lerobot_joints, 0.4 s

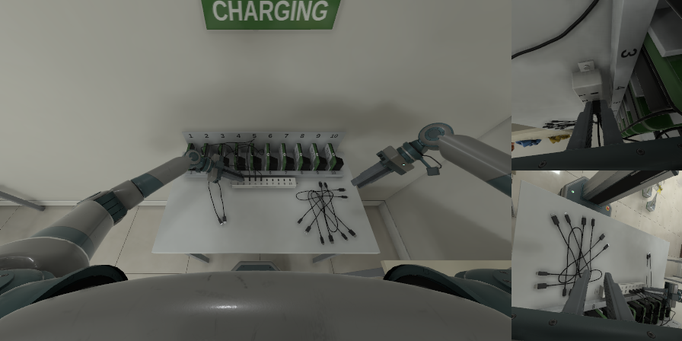R joints 34 73 -47 100 109 -78 14, 455 -399 221, -15 55 -82, 0 83 56, 28. L joints 37 34 -61 77 102 -51 -79, 583 75 57, 2 -79 -62, 100 0 2, 15. Torso joints 911. Base. Head 0 56. Camera 124 -1 804, 56 0 -83, 0 -100 0
{"right_j1.pos": 34.3, "right_j2.pos": 72.6, "right_j3.pos": -47.2, "right_j4.pos": 100.2, "right_j5.pos": 108.9, "right_j6.pos": -78.4, "right_j7.pos": 14.0, "right_grip.pos": 22, "left_j1.pos": 36.9, "left_j2.pos": 33.8, "left_j3.pos": -61.0, "left_j4.pos": 77.4, "left_j5.pos": 102.0, "left_j6.pos": -51.4, "left_j7.pos": -78.5, "left_grip.pos": 12, "t1.pos": 911.1, "forward.pos": 0.0, "left.pos": 0.0, "turn_left.pos": 0.0, "pan.pos": -0.1, "tilt.pos": 56.0}

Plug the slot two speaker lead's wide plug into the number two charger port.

{"right_j1.pos": 34.6, "right_j2.pos": 72.2, "right_j3.pos": -47.2, "right_j4.pos": 99.8, "right_j5.pos": 108.8, "right_j6.pos": -78.7, "right_j7.pos": 14.0, "right_grip.pos": 22, "left_j1.pos": 36.7, "left_j2.pos": 32.9, "left_j3.pos": -61.2, "left_j4.pos": 75.7, "left_j5.pos": 101.7, "left_j6.pos": -51.3, "left_j7.pos": -79.3, "left_grip.pos": 6, "t1.pos": 910.3, "forward.pos": 0.1, "left.pos": 0.0, "turn_left.pos": 0.0, "pan.pos": -0.1, "tilt.pos": 55.9}
